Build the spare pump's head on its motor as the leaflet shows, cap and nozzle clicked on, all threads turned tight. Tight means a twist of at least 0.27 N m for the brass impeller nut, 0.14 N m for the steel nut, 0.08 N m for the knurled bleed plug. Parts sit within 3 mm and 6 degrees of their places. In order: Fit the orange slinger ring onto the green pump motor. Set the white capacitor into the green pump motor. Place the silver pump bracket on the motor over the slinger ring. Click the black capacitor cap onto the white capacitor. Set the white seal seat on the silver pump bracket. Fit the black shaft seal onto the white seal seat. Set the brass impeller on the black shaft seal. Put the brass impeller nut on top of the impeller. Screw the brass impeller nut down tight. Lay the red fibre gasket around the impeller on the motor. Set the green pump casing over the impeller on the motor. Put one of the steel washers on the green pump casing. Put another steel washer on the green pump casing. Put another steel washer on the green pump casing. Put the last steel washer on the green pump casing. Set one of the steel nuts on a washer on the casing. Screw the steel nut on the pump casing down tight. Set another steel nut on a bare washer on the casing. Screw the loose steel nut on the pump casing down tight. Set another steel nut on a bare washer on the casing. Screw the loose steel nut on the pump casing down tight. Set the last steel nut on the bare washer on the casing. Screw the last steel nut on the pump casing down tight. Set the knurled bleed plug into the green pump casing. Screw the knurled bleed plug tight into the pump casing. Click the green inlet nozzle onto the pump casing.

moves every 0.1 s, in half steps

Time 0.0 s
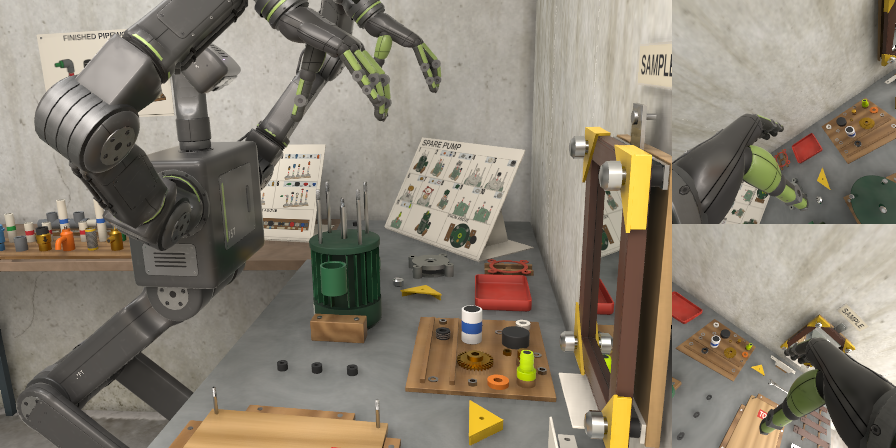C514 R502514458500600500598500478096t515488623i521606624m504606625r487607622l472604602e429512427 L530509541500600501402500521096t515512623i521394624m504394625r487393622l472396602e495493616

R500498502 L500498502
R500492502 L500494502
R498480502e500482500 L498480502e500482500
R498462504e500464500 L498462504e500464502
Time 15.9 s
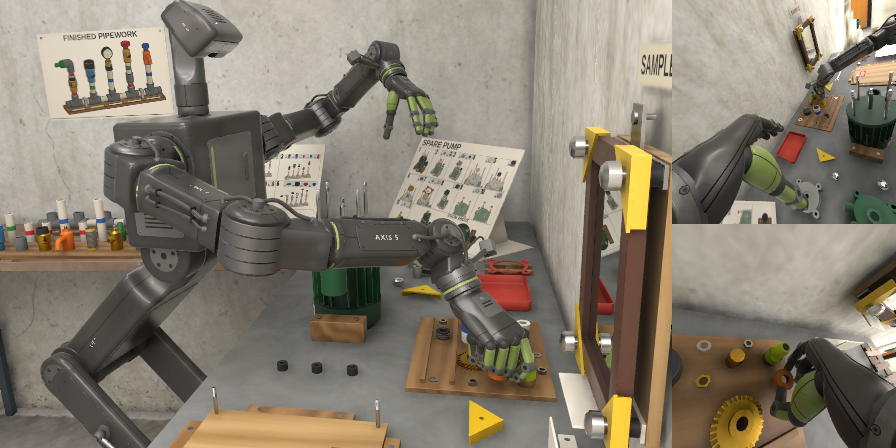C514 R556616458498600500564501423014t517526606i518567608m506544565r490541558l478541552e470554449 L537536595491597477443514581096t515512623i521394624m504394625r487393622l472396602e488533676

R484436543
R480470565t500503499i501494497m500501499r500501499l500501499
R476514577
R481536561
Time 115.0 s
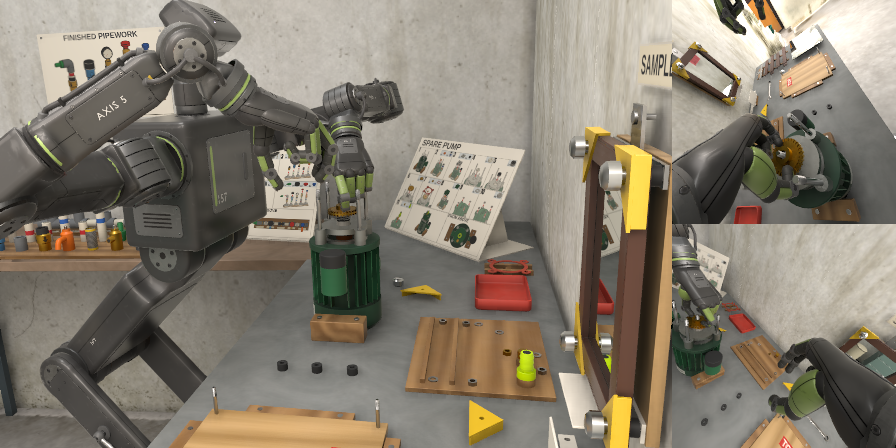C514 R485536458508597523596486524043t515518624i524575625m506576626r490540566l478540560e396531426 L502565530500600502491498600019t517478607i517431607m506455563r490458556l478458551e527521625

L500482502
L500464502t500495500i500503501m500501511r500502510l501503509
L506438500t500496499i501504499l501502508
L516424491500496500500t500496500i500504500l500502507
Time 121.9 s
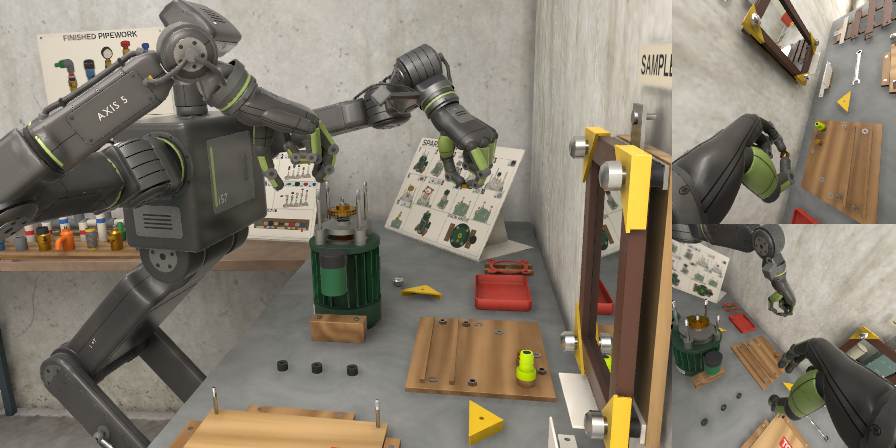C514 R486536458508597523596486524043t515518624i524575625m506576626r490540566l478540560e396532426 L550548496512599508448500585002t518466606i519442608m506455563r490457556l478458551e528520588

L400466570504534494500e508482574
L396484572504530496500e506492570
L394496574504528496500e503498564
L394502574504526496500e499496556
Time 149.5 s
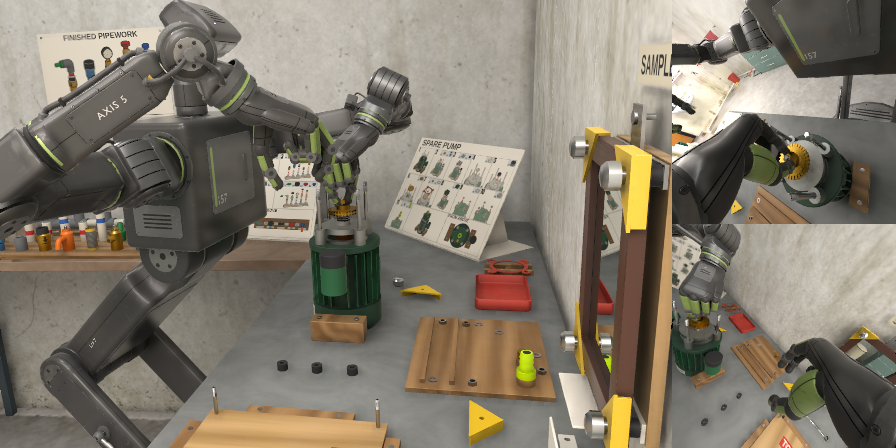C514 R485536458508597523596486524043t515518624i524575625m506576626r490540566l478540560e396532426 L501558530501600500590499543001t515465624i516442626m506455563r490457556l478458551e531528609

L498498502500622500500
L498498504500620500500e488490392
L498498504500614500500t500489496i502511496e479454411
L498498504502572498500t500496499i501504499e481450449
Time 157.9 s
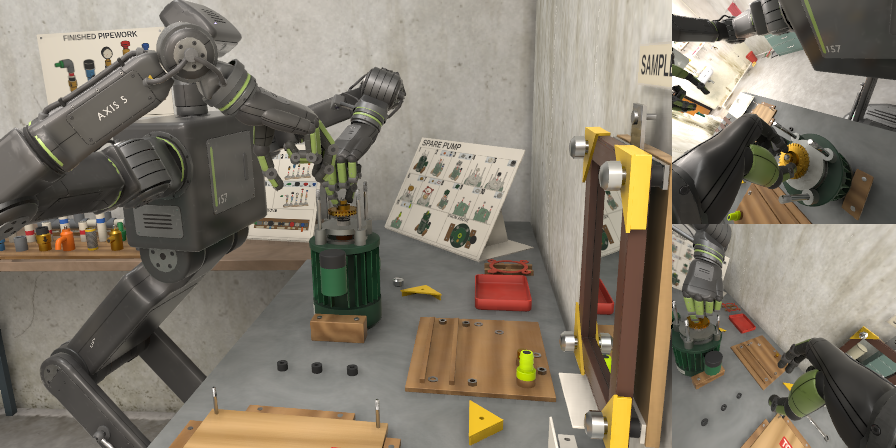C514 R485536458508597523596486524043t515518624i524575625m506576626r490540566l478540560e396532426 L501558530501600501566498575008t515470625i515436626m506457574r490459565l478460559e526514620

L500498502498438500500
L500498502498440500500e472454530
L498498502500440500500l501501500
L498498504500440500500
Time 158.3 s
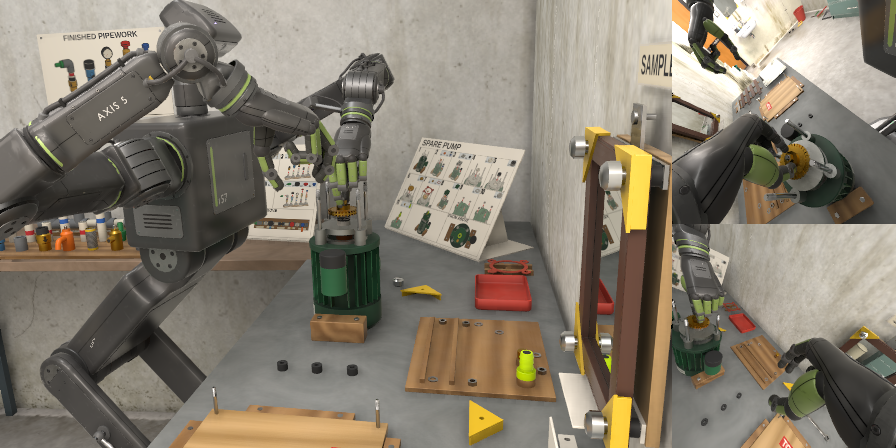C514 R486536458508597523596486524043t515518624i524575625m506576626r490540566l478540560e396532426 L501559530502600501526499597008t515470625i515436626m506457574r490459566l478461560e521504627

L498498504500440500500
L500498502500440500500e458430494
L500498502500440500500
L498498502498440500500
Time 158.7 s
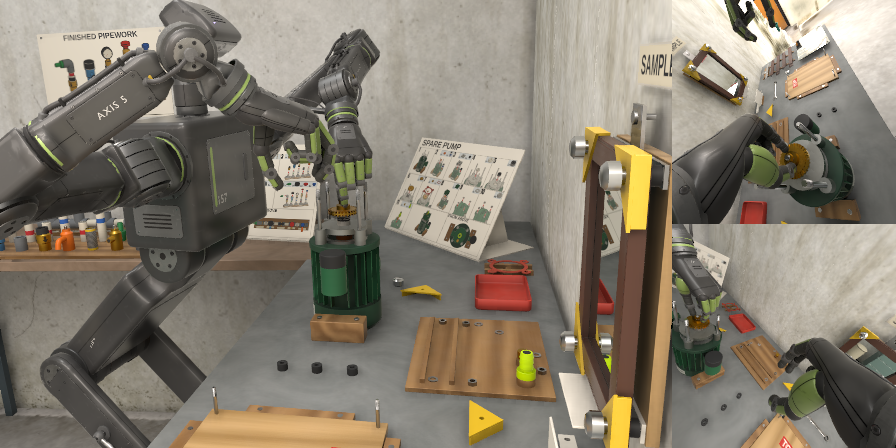C514 R485536458508597523596486524043t515518624i524575625m506576626r490540566l478540560e396532426 L502558530502600501487499599008t515470625i515436626m506457574r490459566l479461560e512490626

L498498502498440500500
L500498502500436500500e456442456
L500498502500422502500
L500498502500406500500e435434415
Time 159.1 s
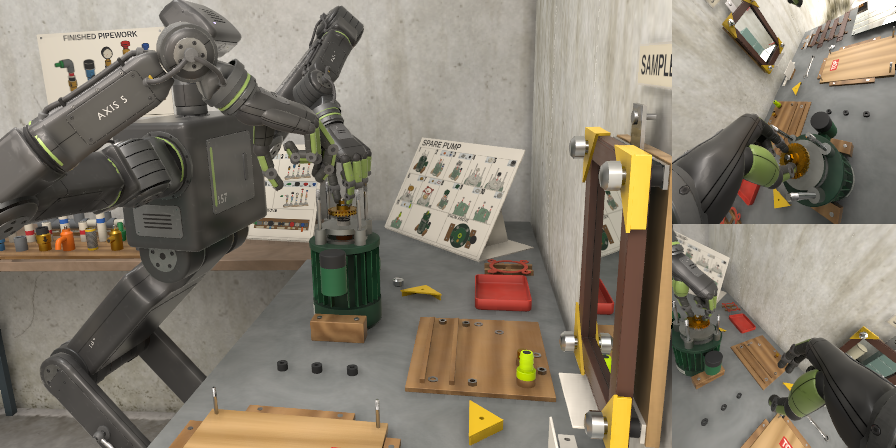C514 R485536458508597523596486524043t515518624i524575625m506576626r490540566l478540560e396532426 L502558530502600501443500582008t515470625i515436626m506457574r490459566l479461560e502478617

L500498502500396500500
L500498502500386500500e478482393
L500498502498380500500e512516393
L502502502498378500500t500498500i501503500
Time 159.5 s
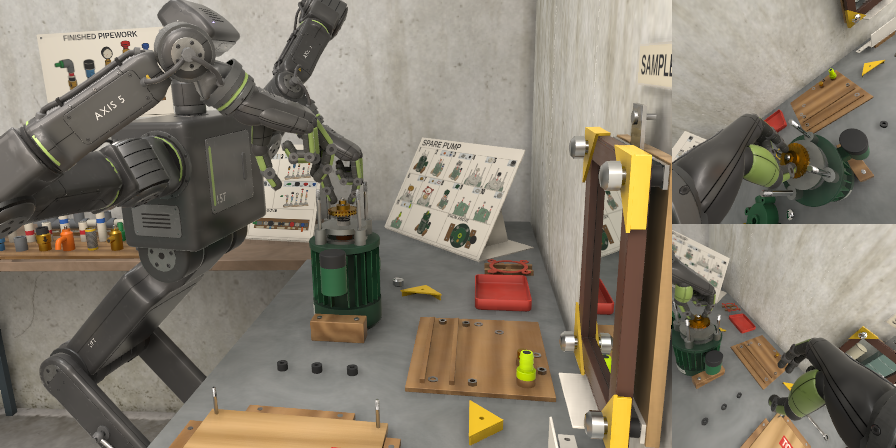C514 R485536458509597523596486524043t515518624i524575625m506576626r490540566l478540560e396531426 L501558530502600500400502506008t515470625i515436626m506457574r490459566l479461560e496472596

L500502502500380500500t500494500i501507500e483512401
L496500502500380500500e519540417
L496500502500412502500t500499500i501507500e547554449
L500500504500460502500t500498499i500504499e539540478
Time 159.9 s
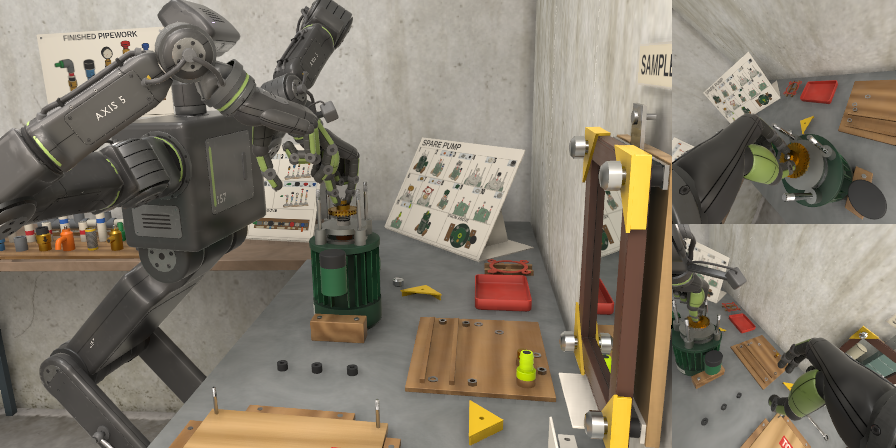C514 R485536458509597523596486524043t515518624i524575625m506576626r490540566l478540560e396531426 L501558530502600501426502433002t515466625i516440627m506457574r490459566l479461560e498479579

L500500504500522502500t501493498i501510497m500500499r500500499l500499499
L500500502500578502500t502486496i502513495m500500497r500500497l500500497
L498500502500610500500t502483494i503514494l501500497
L498500502498620500500t501483494i503515494m500500497r500500497l501500497
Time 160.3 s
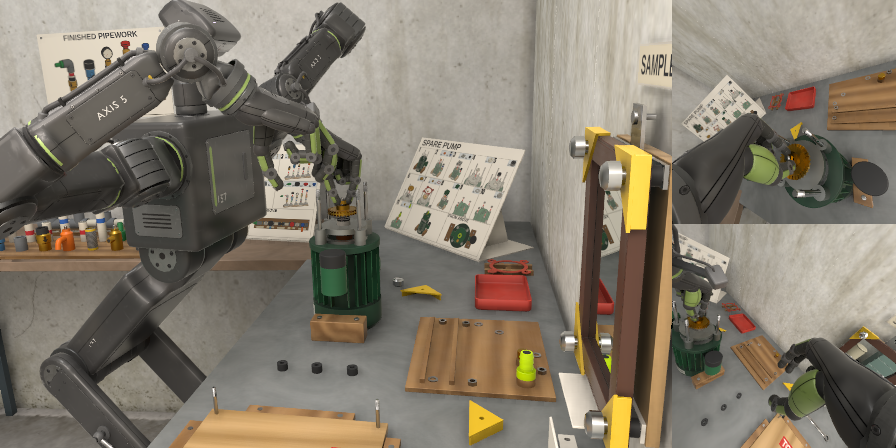C514 R485536458509597523596486524043t515518624i524575625m506576626r490540566l478540560e396531426 L501558530501600501404502471001t516465625i516443626m506457572r490460564l479461557e504481587

L500498502498620502500m500500497r500500497l501499497
L500498500500620500500t500485495m500500497e550542609
L500498500500616500500m500500497r500500497l500500498
L500498500500610500500i502516494m500500497r500500497l500500498e540564604
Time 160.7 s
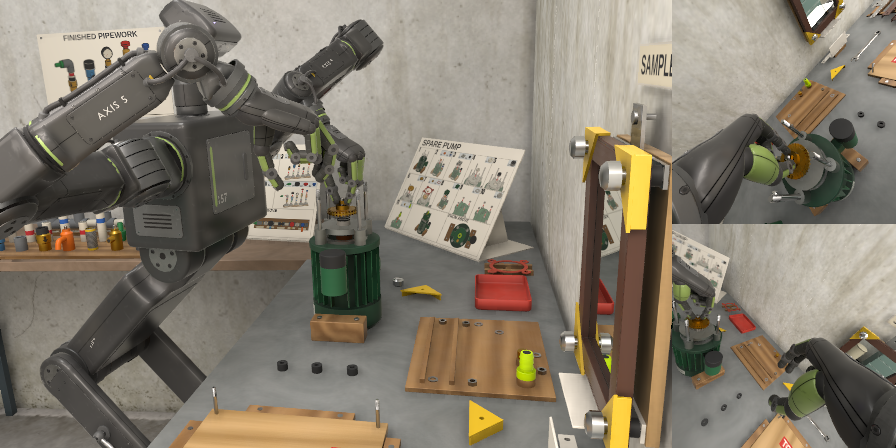C514 R486536458508597523596486524043t515518624i524575625m506576626r490540566l478540560e396532426 L501558530501600501416501555001t515465624i517442626m506456568r490460561l479460554e515490609

L500498502500600500500
L498498502500582500500t501485495m500500497r500499497l500499498
L498498502500566500500
L500498502500560500500m500500497
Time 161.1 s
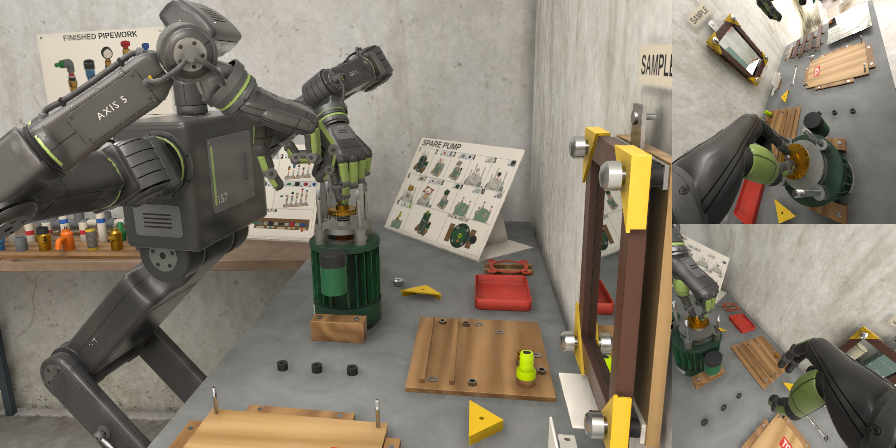C514 R486536458508597523596486524043t515518624i524575625m506576626r490540566l478540560e396532426 L501558530502600501464499593001t515465624i516442626m506456565r490459557l479460552e521502624

L500498502500560500500
L498498502498562500500m500499498r499499499l500499499
L498498502498560500500
L498498502500560500500e514534495
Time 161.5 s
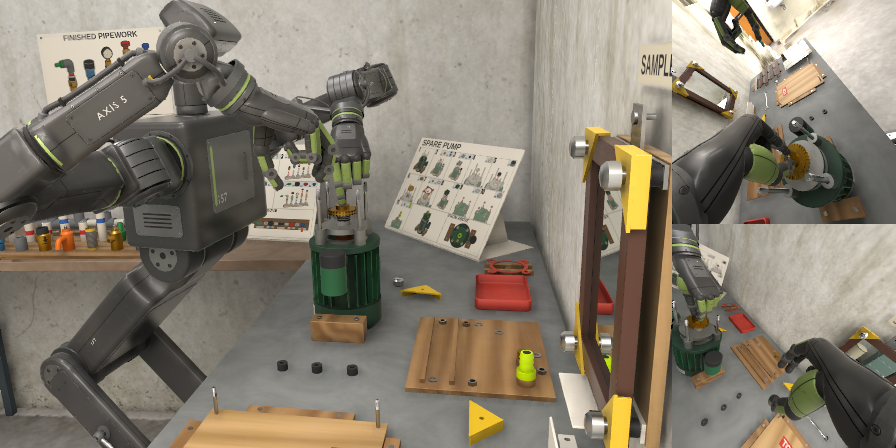C514 R486536458508597523596486524043t515518624i524575625m506576626r490540566l478540560e396532426 L501558530501600500508499600001t516465624i516443626m506455563r490458556l478459551e524512627

L498498502500560500500
L498498502500562500500
L498498502500562500500
L498498502500562500500
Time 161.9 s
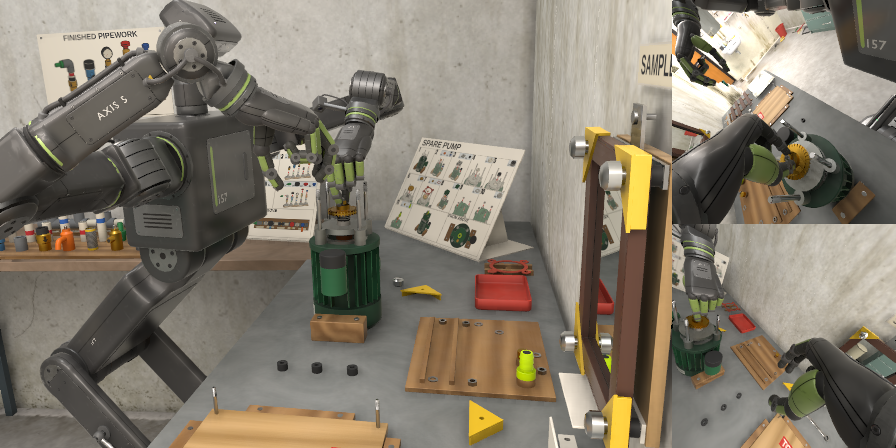C514 R486536458508597523596486524043t515518624i524575625m506576626r490540566l478540560e396532426 L501558530501600500551499586001t516465624i516443626m506455563r490458556l478458551e528520623

L498498502500552500500
L498498502500528500500
hold
hold
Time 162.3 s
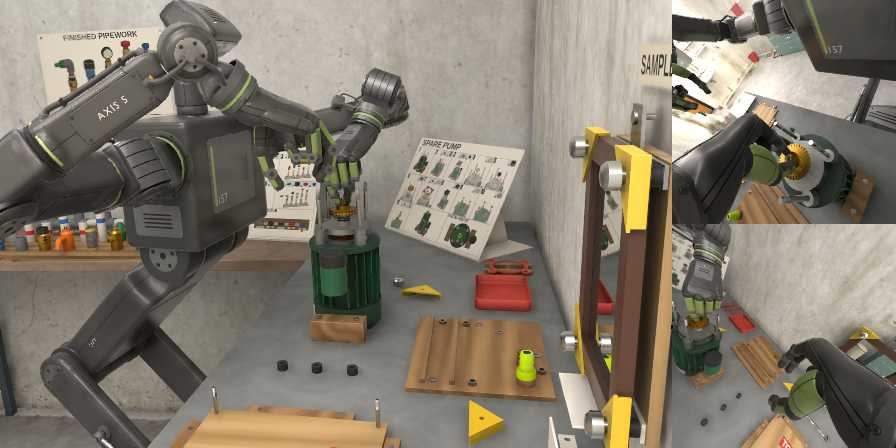C514 R486536458508597523596486524043t515518624i524575625m506576626r490540566l478540560e396532426 L501558530500600500570500571001t516465624i516443626m506455563r490458556l478458551e529524618

L498498504500500498500
hold
L498498502500518500500e501496488
L498498502500564500500
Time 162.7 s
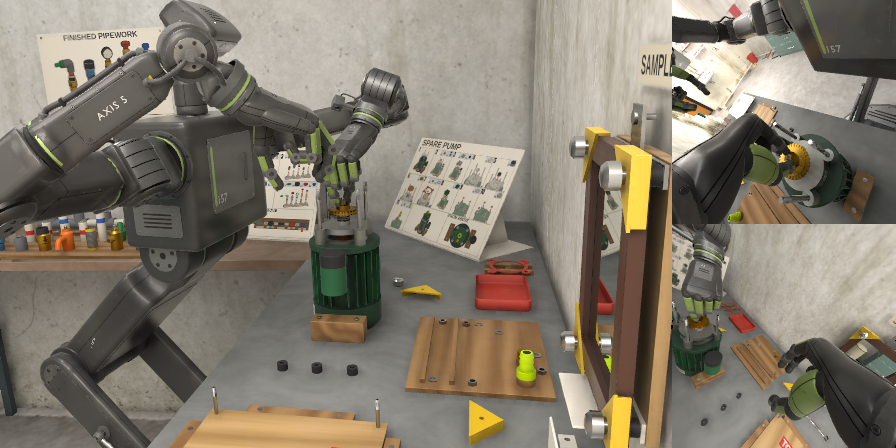C514 R486536458508597523596486524043t515518624i524575625m506576626r490540566l478540560e396532426 L501558530501600500573499568001t516465624i516443626m506455563r490458556l478458551e529524617

L498498502502604500500
L498498502500620500500e506520390
L498498504500620500500
L498498504500620498500e484480397
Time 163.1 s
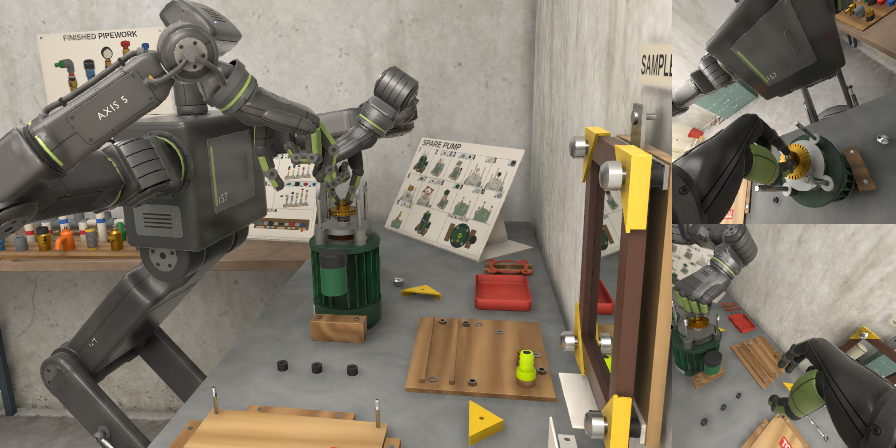C514 R486536458508597523596486524043t515518624i524575625m506576626r490540566l478540560e396531426 L501558530500600500600500504001t516465624i516443626m506455563r490458556l478458551e530528596

L498498504500602498500t499491497i501510497r500499500e478450421
L498498504502556500500t500498500i500502500r500499500
L500498504t500502500i500498500r500501500
L500498504500502498500t500503500i500496500r500501500
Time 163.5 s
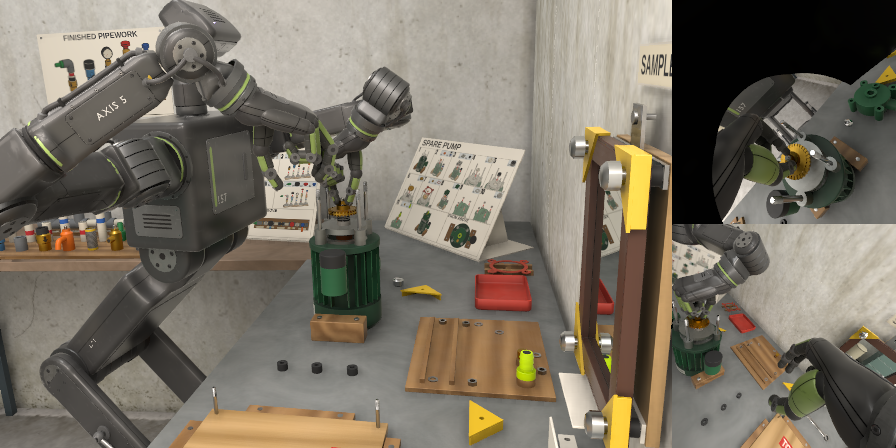C514 R485536458509597523596486524043t515518624i524575625m506576626r490540566l478540560e396532426 L501558530499600501586501448003t517467625i516442626m506455563r490458556l478458551e528522586

Lt500504499i500495499
hold
Lt499501500m500500502r500501502l500501501
L500500502500480500500m500501507r500501506l501502505
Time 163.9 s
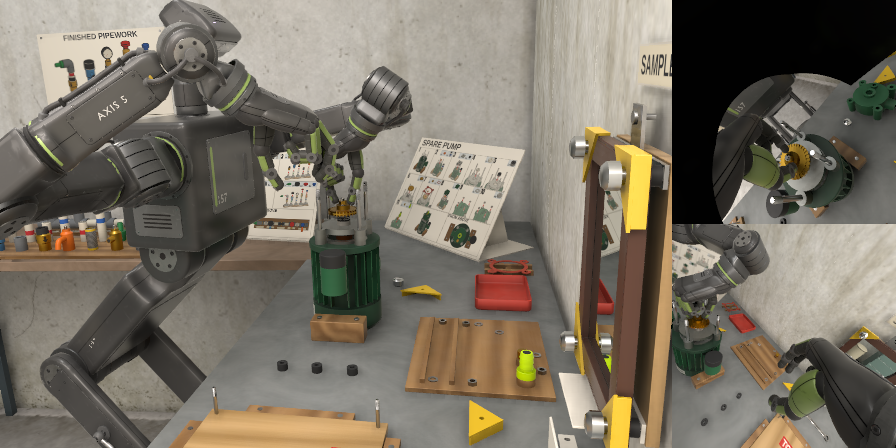C514 R486536458508597523596486524043t515518624i524575625m506576626r490540566l478540560e396532426 L501558530501600500586500448009t516470624i516437625m506455563r490459557l478459551e528522586

L500500502500436500500m500500506l500501504e509494552
L500498504500398500500i499500500m500500504l500501503
L500496504498382500500m500501504r500500502l500500502e506482608
L498498504498378500500m500501504r500500502
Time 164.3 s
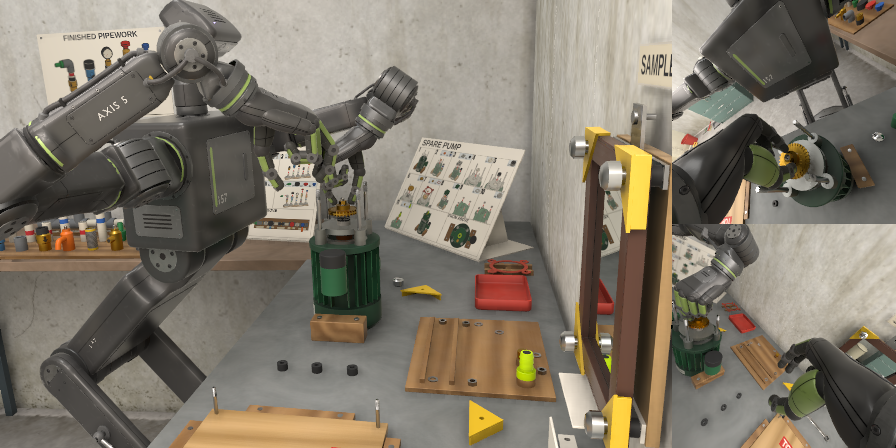C514 R486536458508597523596486524043t515518624i524575625m506576626r490540566l478540560e396532426 L501558530501600501600499510008t516470625i515436625m506456569r490460562l478460555e529520602

L498498502500380500500m500500505r500500502l501500502e488472605
L498496500498388500500m500500502r500500502
L498496500498410500500m500499502r500500502l500500502e476460571
L498498502498430500500r500500502l500500502
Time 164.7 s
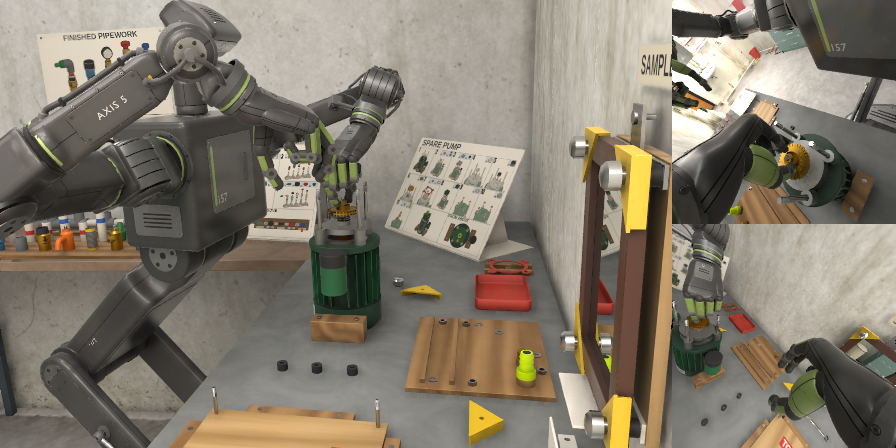C514 R485536458508597523596486524043t515518624i524575625m506576626r490540566l478540560e396532426 L501558530501600501563498578008t516470625i515436625m507457573r490460565l479460558e526513621

L500498504498438500500
L500498504498440500500e472452530
L500498504498442500500
L500496502500440500500
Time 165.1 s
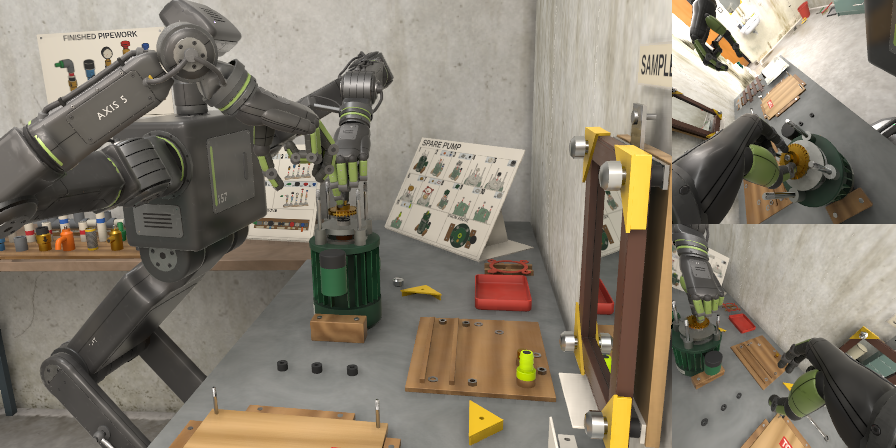C514 R486536458508597523596486524043t515518624i524575625m506576626r490540566l478540560e396531426 L501559530501600501523499597008t516470625i515436625m507456574r490460566l478460559e520503627

L498498502500438500500e458430498
L498498502500440500500
L498498502500440500500
L500498502500438500500
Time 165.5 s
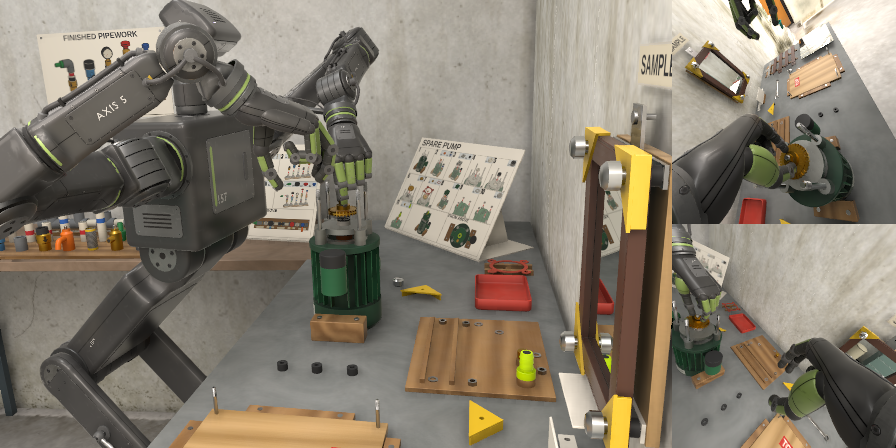C514 R485536458508597523596486524043t515518624i524575625m506576626r490540566l478540560e396532426 L501558530502600501478499598008t516470625i515436625m507456574r490460566l478460559e511489625

L500498502500438500500e454440464
L500498504500434500500
L500498504500418500500e442436433
L500498502498404500500
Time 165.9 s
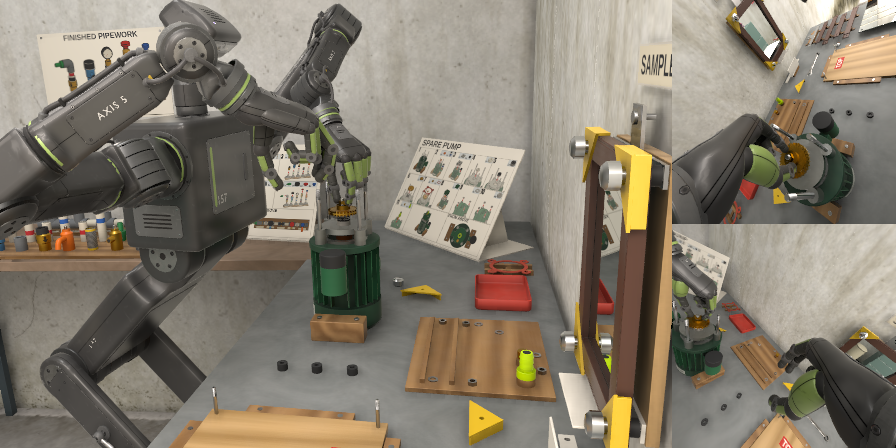C514 R485536458508597523596486524043t515518624i524575625m506576626r490540566l478540560e396532426 L502558530502600501439500580008t516470625i515436625m507456574r490460566l478460559e501476616

L500500500498392500500e458464398
L500500500498384500500e500502392
L500500502500378500500e502512390
L500500504500378502500t499495500i500504500
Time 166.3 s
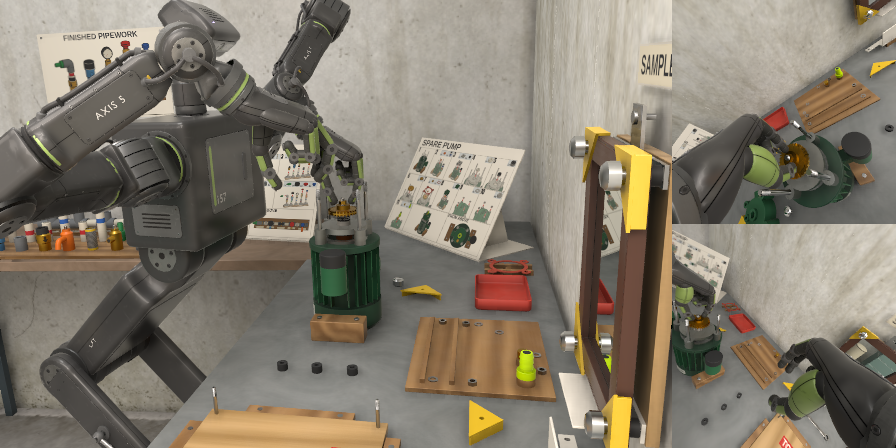C514 R485536458508597523596486524043t515518624i524575625m506576626r490540566l478540560e396531426 L501558530502600500400502500008t516470625i515436625m507456574r490460566l478460559e496473594

L498500502500380502500t499494500e485514407
L496498502500384500500i501505500e528546424
L498500502500424500500t500500499i500505500e546552455
L502502504500476502500t500497499i500502499e535534486
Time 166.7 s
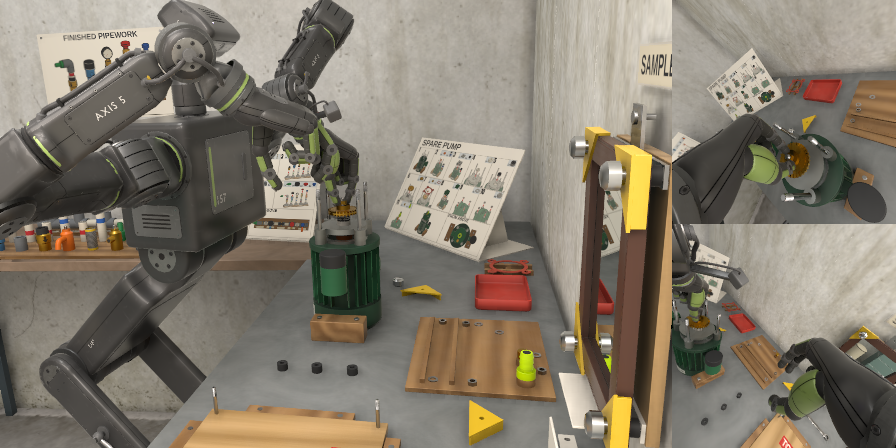C514 R485536458509597523596486524043t515518624i524575625m506576626r490540566l478540560e396532426 L501558530502600501428502431003t514466625i516440626m507456574r490460566l478460559e499480579

L502500504500538502500t501492497i501507497m500500499r500500499l501500499
L498500502500586500500t502485496i502510496m500500497r500500497l501500497
L498498502500610500500t503483495i502512496
L500498502500616500500t501484495m500500497r500500497
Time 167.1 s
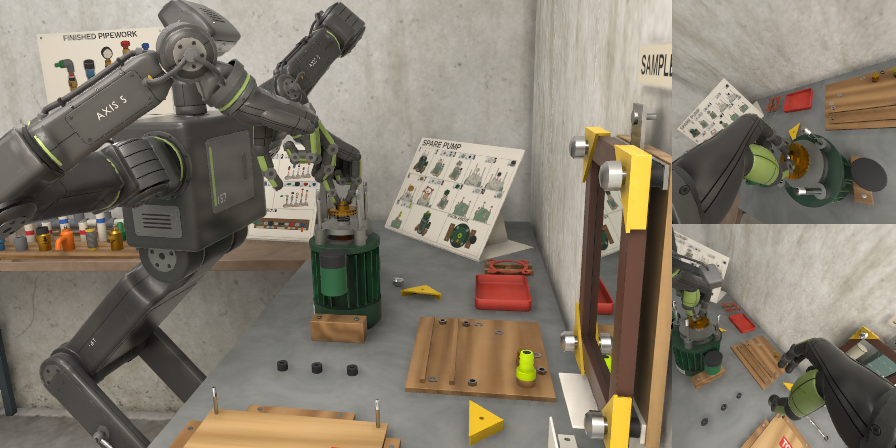C514 R485536458509597523596486524043t515518624i524575625m506576626r490540566l478540560e396531426 L501558530501600501403502475001t515464624i516441625m507456572r490460564l479460557e505481588

L502498502500614500500t501486495m500500497r500500497l500500498e545526596
L502498500500614500500i502513495m500500497l500500498
L500498500500614502500t500486495m500500497r500500497l500499498e546556610
L500498502500612502500
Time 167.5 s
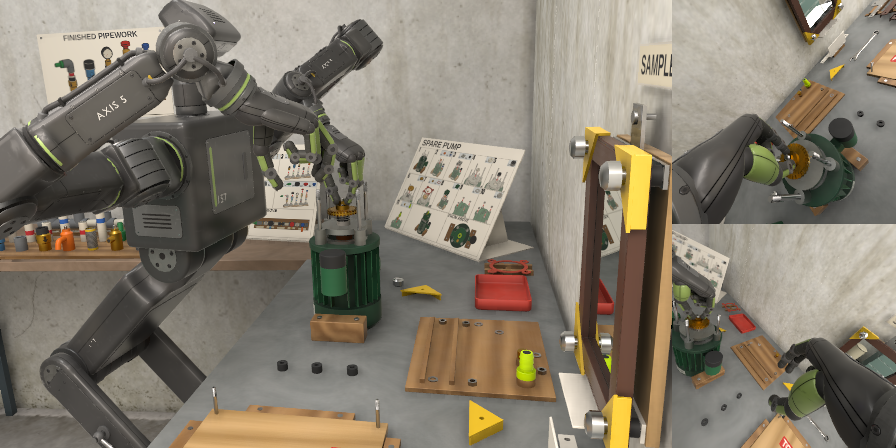C514 R485536458509597523596486524043t515518624i524575625m506576626r490540566l478540560e396532426 L501558530502600501417501556001t516464624i516441625m507456569r490460561l479460554e515490610

L500498502498602500500m500500497r500499497l500499498
L500498502498594500500e526568573
L500498500500590500500
L498498500500588500500m500500497r500499498l500499498
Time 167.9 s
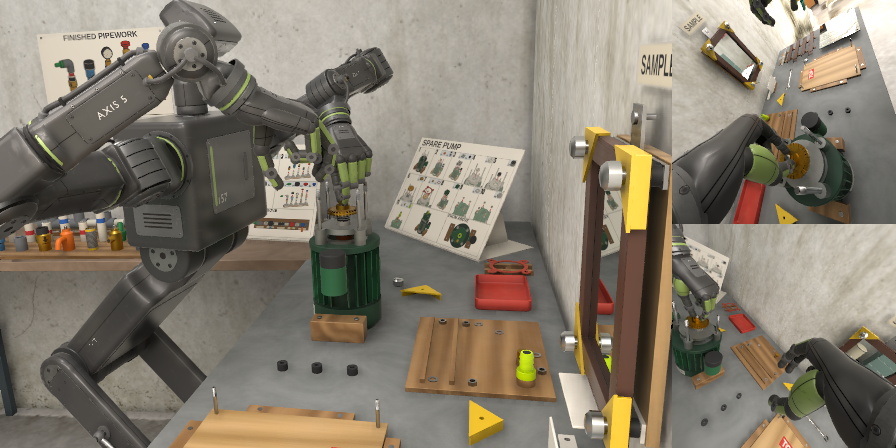C514 R485536458509597523596486524043t515518624i524575625m506576626r490540566l478540560e396532426 L501558530502600501474499596001t516464624i516441625m507456566r490459558l478459553e521504625

L498498500500588500500e535592510
L498498502500590500500e541612484
L498498502500596500500m500499499r499499499
L498498502500600500500
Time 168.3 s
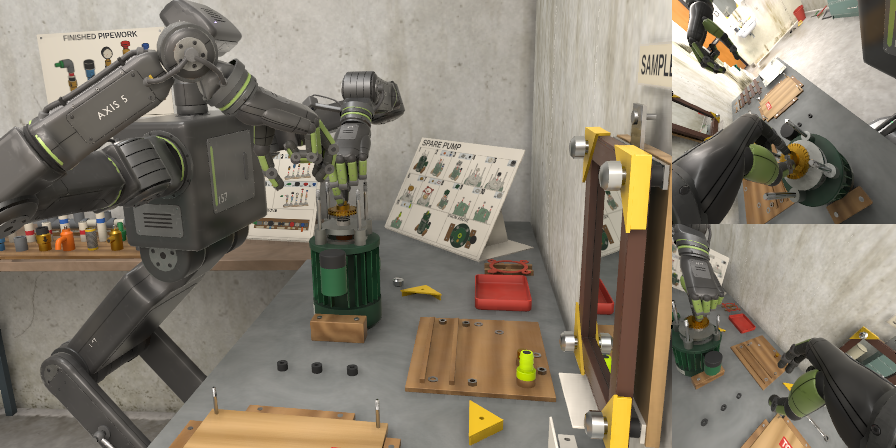C514 R486536458508597523596486524043t515518624i524575625m506576626r490540566l478540560e396531426 L501558530501600501540499592001t515464624i516442625m507455563r490458556l478458551e528523623

L498500502500608500500
L498498502500614500500
L496498502500616500500
L496498502500602500500t500491497i501508497e501506406
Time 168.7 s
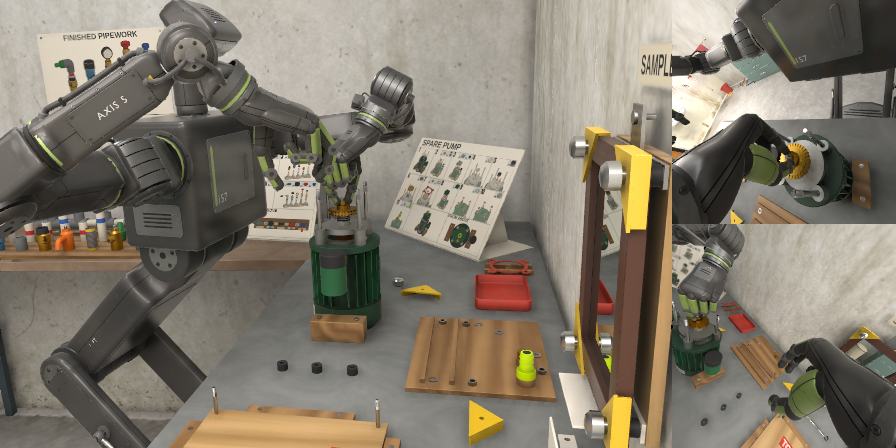C514 R486536458508597523596486524043t515518624i524575625m506576626r490540566l478540560e396531426 L501558530500600500594500534001t515465624i516442625m507455563r489458556l478458551e531532606

L496498502502560500500t500498499i500502499
L496498502502520498500t500501500i500498500
Lt500503500i500496500
hold
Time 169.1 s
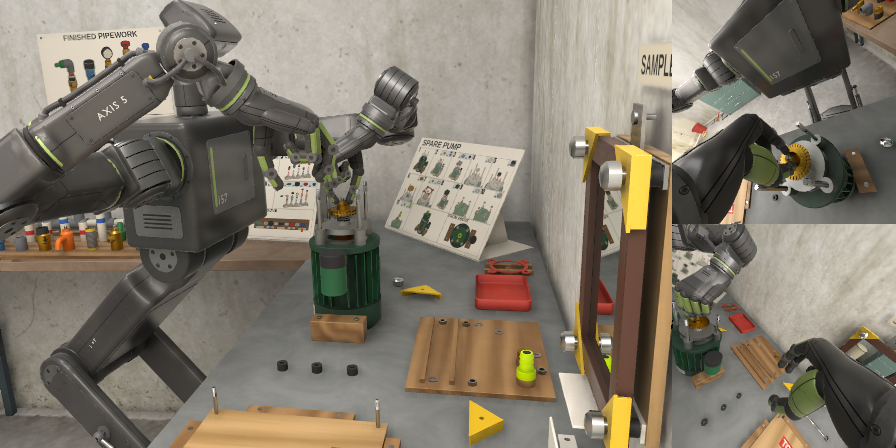C514 R485536458508597523596486524043t515518624i524575625m506576626r490540566l478540560e396532426 L501558530500600500600500508005t516468625i516440625m507455563r489458556l478458551e531532599

Li500499500
hold
L500496504
L500486504
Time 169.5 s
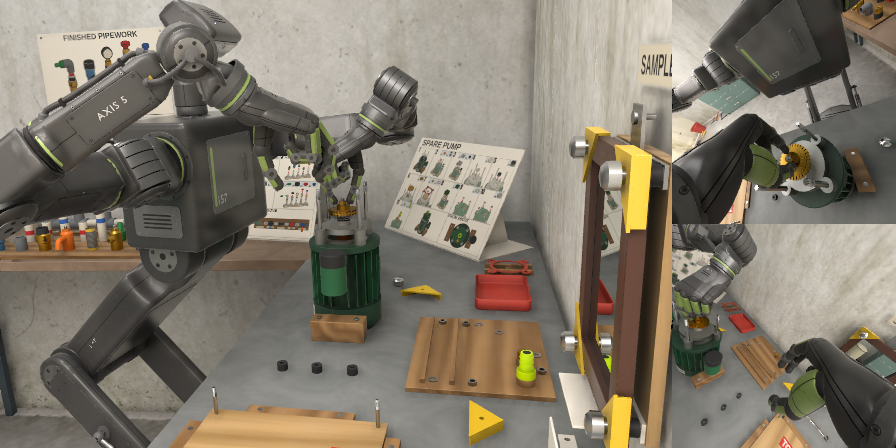C514 R486536458508597523596486524043t515518624i524575625m506576626r490540566l478540560e396532426 L501558530500600500600500508007t516469624i516439625m507455563r489458556l478458551e531532599

L500472504t500501500i500499500m500500502r500501502l500501501
L498456502i499499501m500502504r500501504l501502503
L498448502t499501500i499498501m500502508l501503504
L498456502m500501504r500501507l501501505
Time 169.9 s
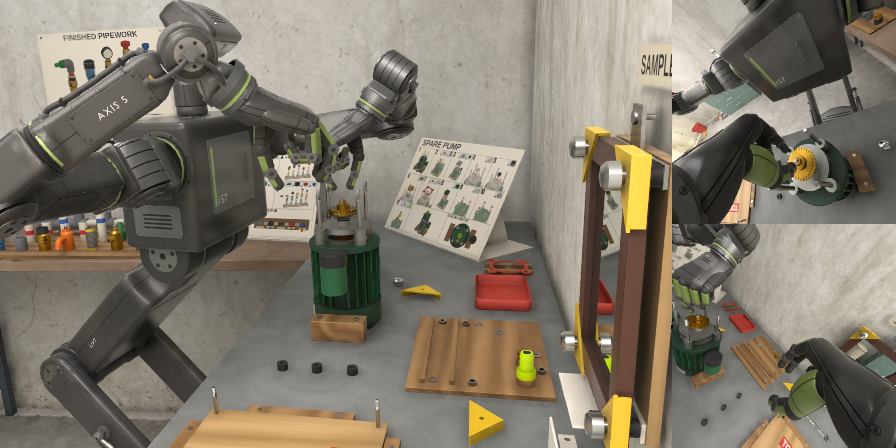C514 R486536458508597523596486524043t515518624i524575625m506576626r490540566l478540560e396532426 L501550530500600500600500508007t516469624i515437626m507456567r490459559l478460554e531528597

L498470502
Lm499500502l500500502
Lr500500502l500500502
L500498504r500500502
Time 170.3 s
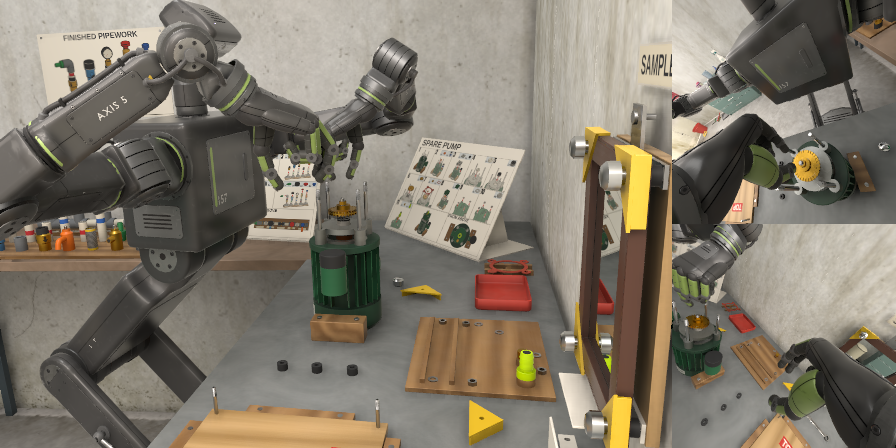C514 R486536458508597523596486524043t515518624i524575625m506576626r490540566l478540560e396532426 L501546530501600500600499508008t515469624i515437626m506457571r490460565l478461557e530526597

Lm500500502
Li500499500m500500502l501500501
Lt500507501i499492501
Lt500520503i499477502
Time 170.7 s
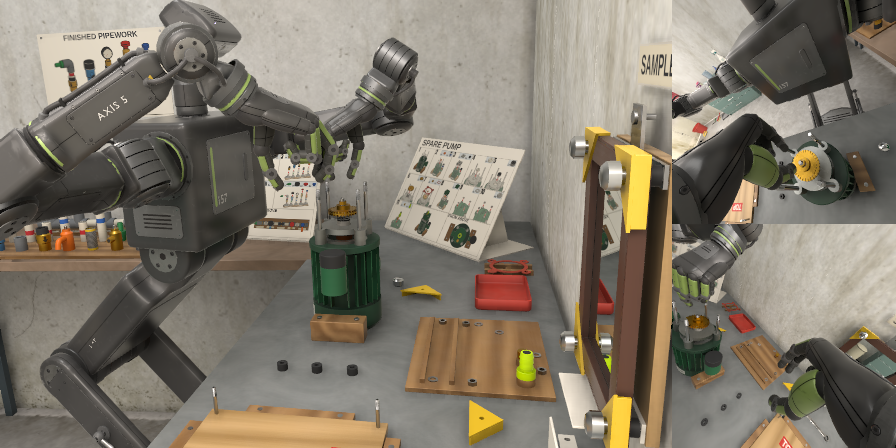C514 R486536458508597523596486524043t515518624i524575625m506576626r490540566l478540560e396532426 L501546530500600500600499508009t515470624i515435626m506457573r490460566l479461559e530526597

Lt500534501i499466500m500500501
Lt500535498i500466497m500500501
Lt500525496i501479496l500500501
hold
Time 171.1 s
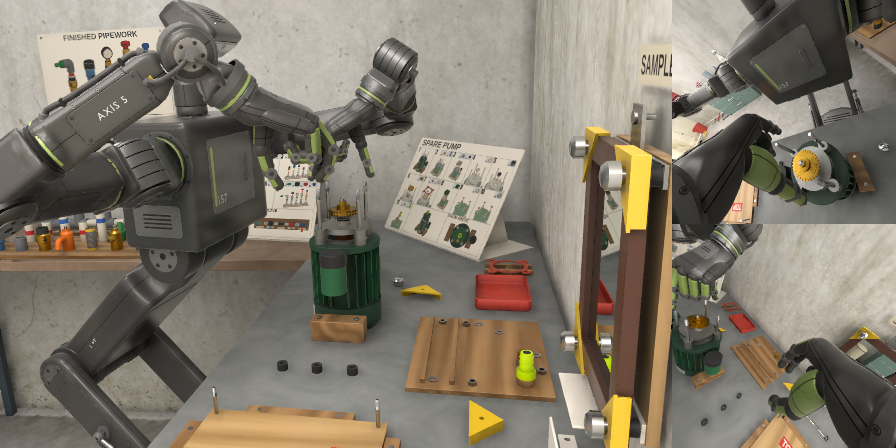C514 R486536458508597523596486524043t515518624i524575625m506576626r490540566l478540560e396532426 L501546530500600500600499508068t515510624i515395624m506457574r490460566l479461559e530526597

hold
hold
L498500502500492500500t500492501i500508501
L498500502500484500500t500484500i500512501
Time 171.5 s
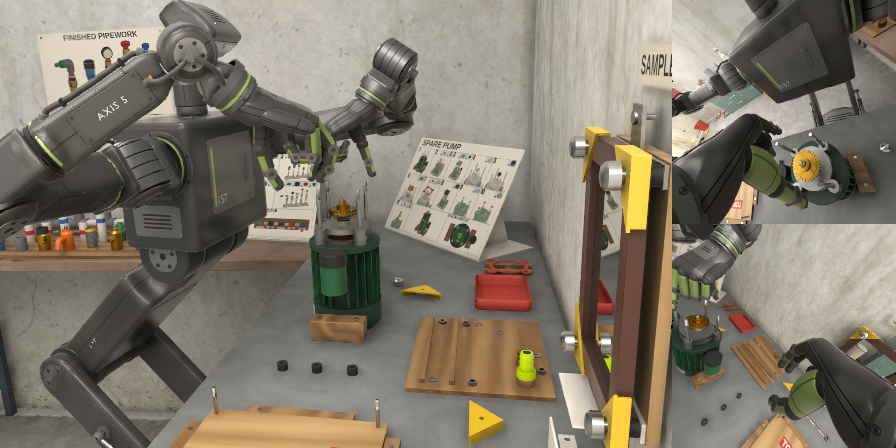C514 R486536458508597523596486524043t515518624i524575625m506576626r490540566l478540560e396532426 L501547530501600501599499512064t515508624i515401626m506457574r490460566l479461560e530526597

L500500504500474500500i500512501
L500500504498468500500t500488495e502496532
L500502504498460500500t501489488i500508490
L500502502498454500500t501489484i500510485
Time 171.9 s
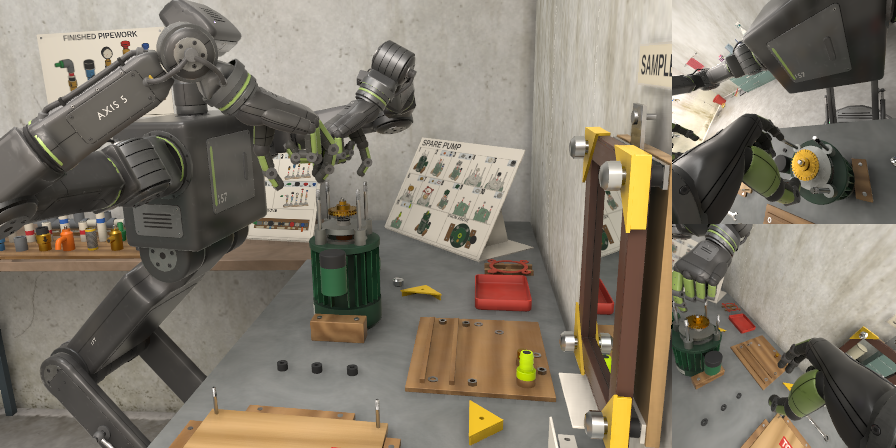C514 R486536458508597523596486524043t515518624i524575625m506576626r490540566l478540560e396531426 L501547530500600500593500537038t516489617i515415622m506457574r490460566l479461560e531526604

L500502502498450502500t501490487i501511483e497492548
L500502504498446502500t501488493i501509490
L500502504500444500500t501490498i502510496
L500500504500446500500t501488499i501510499
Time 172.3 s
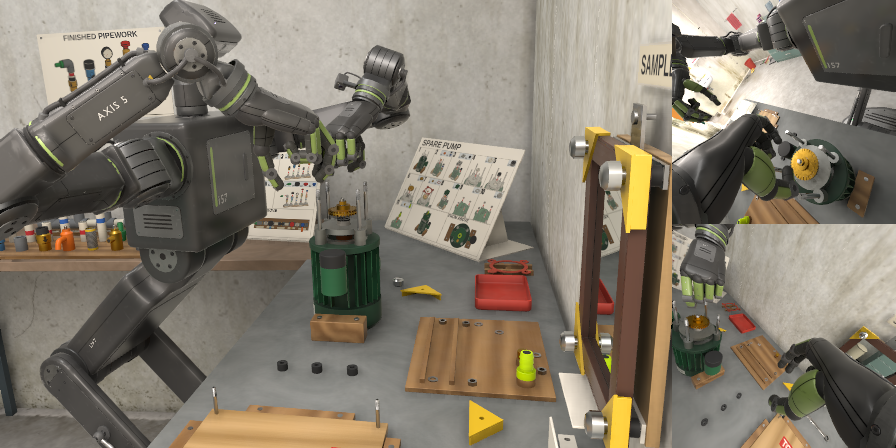C514 R486536458508597523596486524043t515518624i524575625m506576626r490540566l478540560e396532426 L501548530500600500571500571019t517477607i517427608m506457574r490460566l479461560e530524615

L500500504498446502500i502511500
L500502502498444502500i500505500e486476545
L498502502498446500500i500505500
L498502504498446500500t500503500i500503499
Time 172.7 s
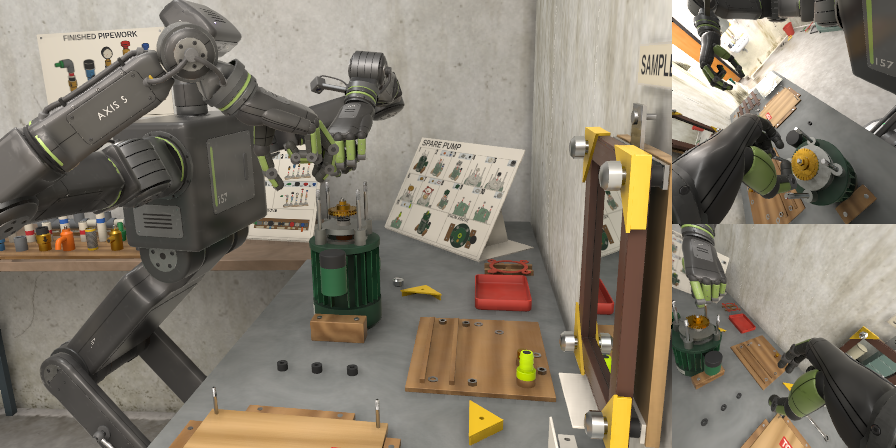C514 R486536458508597523596486524043t515518624i524575625m506576626r490540566l478540560e396532426 L502549530500600499537501593008t517470606i517435608m506457574r490460566l479461560e527519624

L498502504500446500500t500497497i502511495m500500498r500500498l500500498
L500500504500444500500t500499500i500502499m500500501r500500499l501500500
L500500502500444500500t501491497i502508497m500500499r500500498l501500498
L500502502498446500500t500500502i499495503m500500502r500500501l500500501e482458507
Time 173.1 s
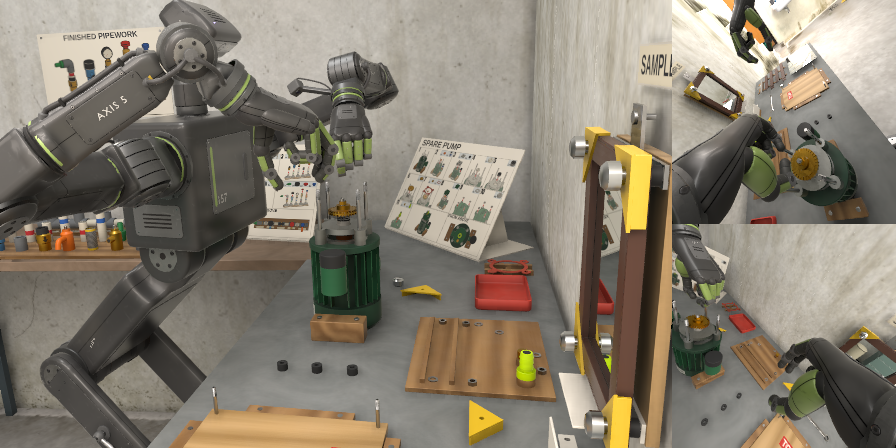C514 R485536458508597523596486524043t515518624i524575625m506576626r490540566l478540560e396532426 L502549530501600499497501600001t518466605i519442606m506457573r490460565l479461558e524512628

L500504504500446500500i499496502l500500501
L500502504500444500500t500504502
L500502502500446500500
L498504502500450500500
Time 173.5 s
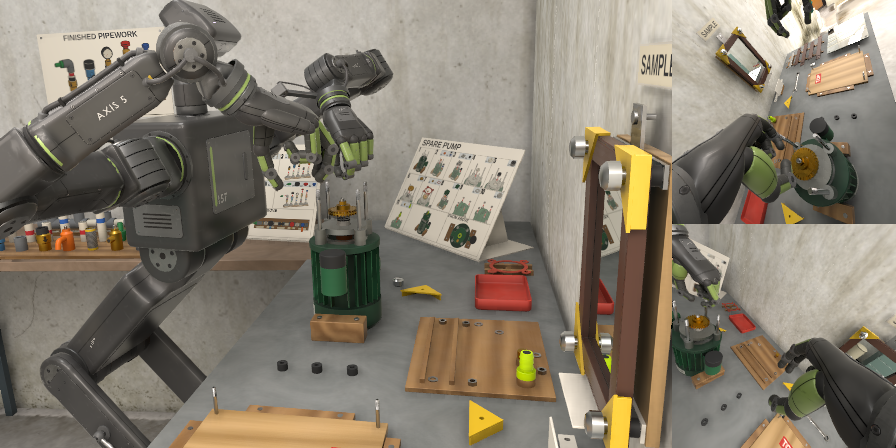C514 R485536458508597523596486524043t515518624i524575625m506576626r490540566l478540560e396532426 L502550530502600499458502591007t518469606i518437608m506457575r490460566l479461560e521503626

L500502502500456500500
L500502502500464500500e489468477
L500502504500472500500
L500502504500480500500
